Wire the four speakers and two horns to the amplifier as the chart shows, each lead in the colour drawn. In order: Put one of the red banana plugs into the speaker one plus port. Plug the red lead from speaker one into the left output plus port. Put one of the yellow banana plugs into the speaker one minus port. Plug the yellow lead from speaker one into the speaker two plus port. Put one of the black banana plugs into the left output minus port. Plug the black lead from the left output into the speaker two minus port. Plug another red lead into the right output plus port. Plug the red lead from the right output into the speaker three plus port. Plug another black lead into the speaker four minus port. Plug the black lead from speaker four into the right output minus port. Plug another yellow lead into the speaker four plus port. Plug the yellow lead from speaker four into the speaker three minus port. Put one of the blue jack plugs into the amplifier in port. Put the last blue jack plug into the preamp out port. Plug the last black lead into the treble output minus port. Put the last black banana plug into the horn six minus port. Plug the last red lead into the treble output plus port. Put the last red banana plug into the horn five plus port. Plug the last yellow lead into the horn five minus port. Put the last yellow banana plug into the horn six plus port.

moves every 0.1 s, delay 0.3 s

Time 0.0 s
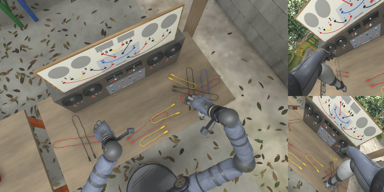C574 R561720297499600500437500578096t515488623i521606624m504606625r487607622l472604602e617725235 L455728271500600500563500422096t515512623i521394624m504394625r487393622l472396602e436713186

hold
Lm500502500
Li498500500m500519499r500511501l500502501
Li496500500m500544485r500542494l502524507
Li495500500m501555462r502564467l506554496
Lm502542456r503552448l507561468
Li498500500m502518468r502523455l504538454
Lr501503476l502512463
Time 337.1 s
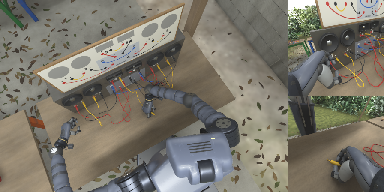C574 R514840316535591479448500415003t518533606i518559608m506543574r490540566l479539560e568758320 L394788289543581540527531409011t517472606i517434608m506456574r490460566l479461559e416727186

Rt502513492i503487491m500500497r500500498l500500498
Rt503521486i504480484r500500497
Rt503525484i505477483m500500497l501500497
Rm500500497r500500497l501501497
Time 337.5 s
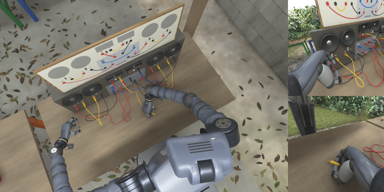C574 R514840316535591479448500415000t518535605i519556607m506543573r490540565l479539559e568758320 L394788289543581540527531409011t517472606i517434608m506456574r490460566l479461559e416727186

Rm500500497r500500497
Ri505477482m500500497l500500498
R500497500t504524483m500500497r500500497l500500498
R500491500500501500500
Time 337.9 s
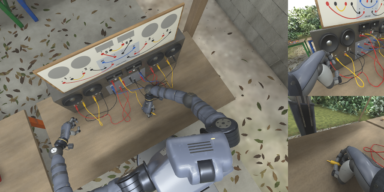C574 R514840316535591479448500415000t517536606i519556608m506543569r490540562l479540556e568758320 L394788289543581540527531409011t517472606i517434608m506456574r490460566l479461559e416727186

R501484501501506500500m500500497r500501497l500501498
R502477501502514500500e534498511
R504472500503521500500e547497512
R508470499506526499500m500501498r500501498l500501498
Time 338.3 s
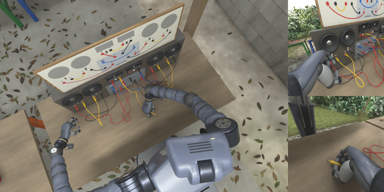C574 R514835316533592478442501418000t517536606i519556608m506543566r490541558l479540553e572758321 L393788289543581540527531409011t517472606i517434608m506456574r490460566l479461559e416727186

R511469497508528499500
R512467496509527499500
R513466494510526497500m500501499r499502499
R513466494510525496500
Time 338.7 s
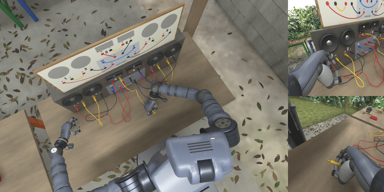C574 R517822316525594476416508446000t517536606i519556608m506544563r490542556l478541551e595756325 L394787289543581540527531409011t517472606i517434608m506456574r490460566l479461559e416727186

R514466494510523495500
R515465494510523493500
R516464494510523491500
R516464494509524490500
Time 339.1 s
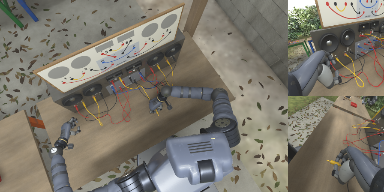C574 R523807314523596482404520481000t517536606i519556608m506545563r490543556l478541551e613751325 L394787289543581540527531409011t517472606i517434608m506456574r490460566l479461559e416727186

R515463495509525490500
R515462496508526489500
R513463499505528488500
R509465501503530488500
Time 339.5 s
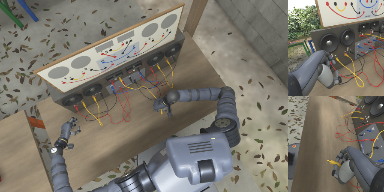C574 R530793312530594486406532515000t517536606i519556608m506545563r490543556l478541551e617747326 L394787289543581540527531409011t517472606i517434608m506456574r490460566l479461559e416727186

R504468503501532490500e475495513
R500472506499533493500e478484519
R495479510498534496500e483476522
R489486513499534500500e487474520
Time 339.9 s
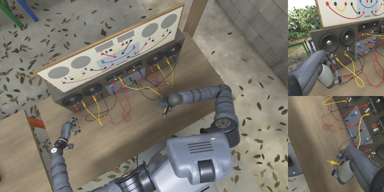C574 R534776312534590474432543559000t517536606i519556608m506545563r490543556l478541551e610746330 L394787289543581540527531409011t517472606i517434608m506456574r490460566l479461559e416727186

R483492516500534503500e490475517
R480497518500534506500t504525483i506475481e493476514
R477502519502534508500e491486509
R474505521504534509500e487501502
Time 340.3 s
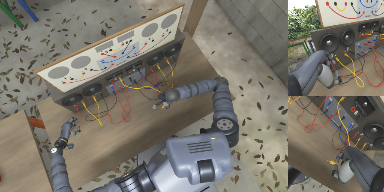C574 R529771316519590460463544582000t517536606i519556608m506545563r490543556l478541551e605735339 L394787289543581540527531409011t517472606i517434608m506456574r490460566l479461559e416727186

R472507521506533509500e482511498
R471509522508532509500
R470511523509532509500
R470512524510532508500
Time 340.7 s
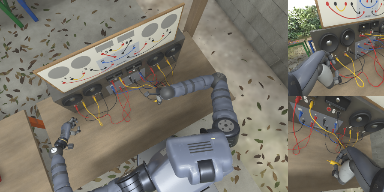C574 R517773325488592463503538593000t517536606i518556608m506545563r490543556l478541551e599734340 L394787289543581540527531409011t517472606i517434608m506456574r490460566l479461559e416727186

R470512524510531507500
R470511524510531506500
R472510523510531504500e460509491
R474509523509531503500e458505490
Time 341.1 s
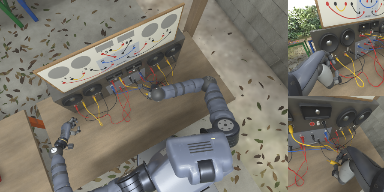C574 R501778338463592491546527584000t517536606i518556608m506545563r490543556l478541551e586741337 L394787289543581540527531409011t517472606i517434608m506456574r490460566l479461559e416727186

R475506525507531502500e457503489
R476504528505531501500e456499488 L500500500
R477501532503525501500
R478501535501514501500
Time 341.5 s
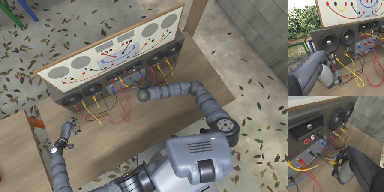C574 R491782348461591516576521562000t517536606i518556608m506545563r490543556l478541551e568744333 L394788289543581540527531409011t517472606i517434608m506456574r490460566l479461559e416727186

R482501532501506500500
R489501522
R495500512
R499500505500499501500
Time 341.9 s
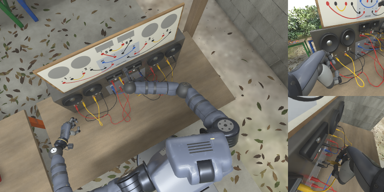C574 R481782364467590528589520541000t517536606i518556608m506545563r490543556l478541551e554740330 L393788289543581540527531409011t517472606i517434608m506456574r490460566l479461559e416727186

hold
hold
R500500500500500500500
hold
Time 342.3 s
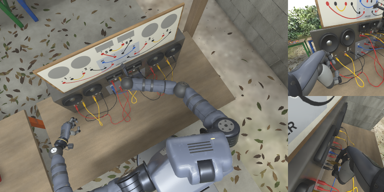C574 R480783366466590528589521542000t517536606i518556608m506545563r490543556l478541551e552739330 L394787289543581540527531409011t517472606i517434608m506456574r490460566l479461559e416727186

hold
hold
hold
R500498501500498500500
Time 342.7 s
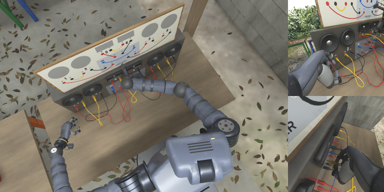C574 R480783366466590528589521541000t517536606i518556608m506545563r490543556l478541551e552739330 L394788289543581540527531409011t517472606i517434608m506456574r490460566l479461559e416727186

R500497503501496500500
R500497504501496501500
R500498505
R498499505
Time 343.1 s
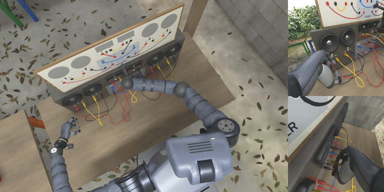C574 R480782366465590527587520544000t517536606i518556608m506545563r490543556l478541551e553738330 L394788289543581540527531409011t517472606i517434608m506456574r490460566l479461559e416727186

R497500505
R497500505
R497500504502500501500
R498499504
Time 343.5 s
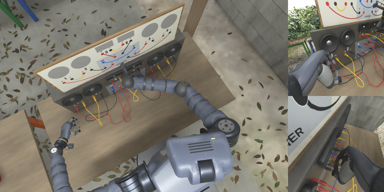C574 R479781369464589527586521546000t517536606i518556608m506545563r490543556l478541551e553738331 L394787289543581540527531409011t517472606i517434608m506456574r490460566l479461559e416727186

R499499503502501501500
hold
hold
R499500502
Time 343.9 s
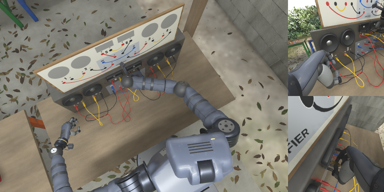C574 R478781370463588530587521546000t517536606i518556609m506545563r490543556l478541551e552737331 L394787288543581540527531409011t517472606i517434608m506456574r490460566l479461559e416727186

R499500503t506529478i507472476
R498499504501502500500t506530476i508472474
R497499505501504501500
R496499507502505501500i508471474
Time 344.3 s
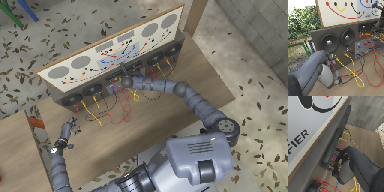C574 R478781370463588530587521545000t516536606i518556609m506545563r490543556l478541551e552737330 L394787288543581540527531409011t517472606i517434608m506456574r490460566l479461559e416727186

R495499509502505501500e490493499
R495499509500505500500e489489500
R495498511500504500500e489487501
R495498512e491489501
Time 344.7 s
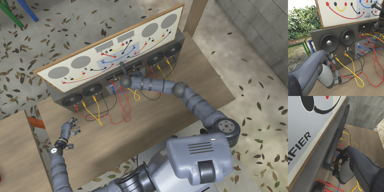C574 R477781371465587534589521540000t515537606i518557609m506545563r490543556l478541551e549736329 L394787288543581540527531409011t517472606i517434608m506456574r490460566l479461559e416727186

R495499512500501500500e494491501
hold
R497500508
hold
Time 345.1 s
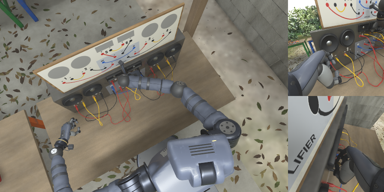C574 R476781373466588535591520537000t514538605i518558609m506545563r490543556l478541551e546733330 L394787288543581541527531409011t517472606i517434608m506456574r490460566l479461559e416727186

hold
R499499505500499500500t506518488i505479486
R500499503500498500500t501503498i501495498
R501500501500497500500t500499500i500501500
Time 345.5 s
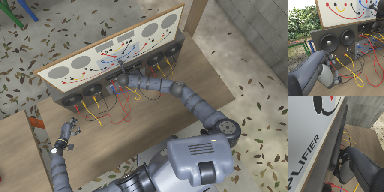C574 R476781373466588534591520537000t513539605i518559609m506545563r490543556l478541551e546732330 L394787288543581541527531409011t517472606i517434608m506456574r490460566l479461559e416727186

R501500499500497500500t500498500i500503500
Rt500497500i499504500
R501500498t501494500i499506500m500499502r500499501l500499501
R505495495t502491502i499506499m500499505r500499502l501498503
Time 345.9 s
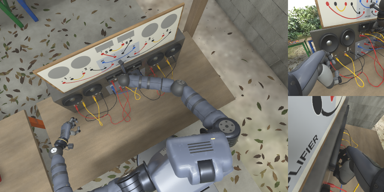C574 R476781373465587534589520540002t513536606i518561609m506545563r490543556l478541551e548733331 L394788289543581540527531409011t517472606i517434608m506456574r490460566l479461559e416727186

R510490493500499500500t503494501i500503499m500500506r500498506l501498505
R522486492502494499500m500500506r500499504
R533484493504488499500t502500500m500500506r500499506
R540485499509482501500m500499505r500499505l500500502e559500522
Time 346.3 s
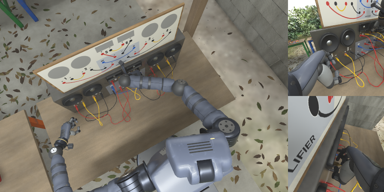C574 R479778370465587533589520542012t516528607i517566608m506544568r490541560l479539555e550734332 L393788289543581540527531409011t517472606i517434608m506456574r490460566l479461559e416727186

R542488506513479504500
R544492512516478508500m500500502l500500502
R544495514516478511500r500500501
R544496516515479512500l501500502e585490496
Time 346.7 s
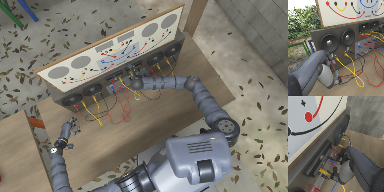C574 R493772370455582535576515563012t517528607i518566608m506543573r490540565l478539557e574734340 L394788289543581540527531409011t517472606i517434608m506456574r490460566l479461559e416727186

R543498517513481513500e581485489
R542500516511481512500e575482483
R541502515509481510500
R542504515507481507500
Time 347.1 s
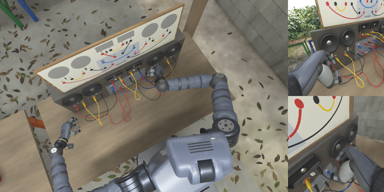C574 R513770378429563533548508587012t517528607i518566608m506544574r490540566l479539559e610731339 L394787289543581540527531409011t517472606i517434608m506456574r490460566l479461559e416727186

R542506514506481504500
R543508512506480500500e541484474
R544510510506479497500e534487475
R545513508507478492500e526488479
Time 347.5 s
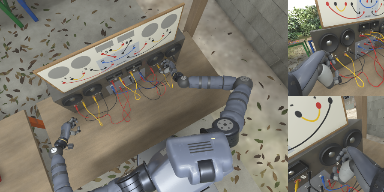C574 R531772383417554516520502598012t517528607i518566608m506544574r490540566l479539559e636723329 L394787289543581540527531409011t517472606i517434608m506456574r490460566l479461559e416727186

R545514506508478489500
R543514503510479486500
R540515502512479485500
R537515501513479486500
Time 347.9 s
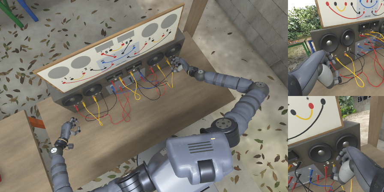C574 R548777385421562499492491599012t517528607i518566608m506544574r490540566l479539559e647717320 L394787289543581540527531409011t517472606i517434608m506456574r490460566l479461559e416727186

R535515501514479488500
R530512501513479492500
R525510502511479496500
R518507503508484499500
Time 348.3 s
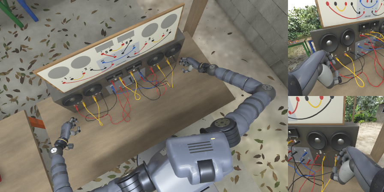C574 R566784386438578491459478588012t517528607i518566608m506544574r490540566l479539559e651716316 L394788289543581540527531409011t517472606i517434608m506456574r490460566l479461559e416727186

R511505503504491501500
R504502501501496501500
R501500500
hold
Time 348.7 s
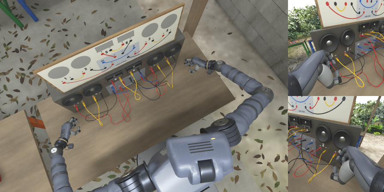C574 R574788387443581486439469573012t517528607i518566608m506544574r490540566l479539559e650720315 L394788289543581540527531409011t517472606i517434608m506456574r490460566l479461559e416727186

hold
hold
hold
hold
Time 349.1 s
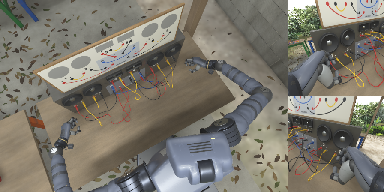C574 R574788386443581486439469573012t517528607i518566608m506544574r490540566l479539559e650721316 L394787289543581540527531409011t517472606i517434608m506456574r490460566l479461559e416727186

hold
hold
hold
hold
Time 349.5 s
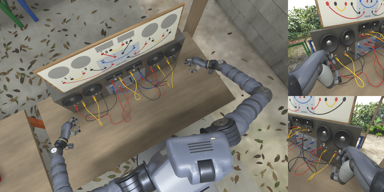C574 R574788387443581486439469573012t517528607i518566608m506544574r490540566l479539559e650721316 L394788289543581540527531409011t517472606i517434608m506456574r490460566l479461559e416727186

done
